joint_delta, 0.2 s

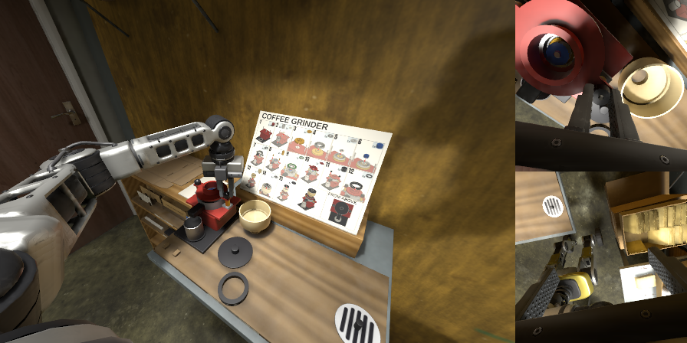R joints 169 48 -126 94 -40 115 -139, 301 -278 541, 0 0 -100, 0 -100 0, 110. L joints 68 60 -65 88 79 -95 53, 473 367 167, 0 0 -100, 47 -88 0, 19. Torso joints 475. Base. Camera 117 45 548, 72 43 -54, 51 -86 0

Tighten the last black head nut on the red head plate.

R500499500498501501499500 L520506472501512510236492 T499 B500500500
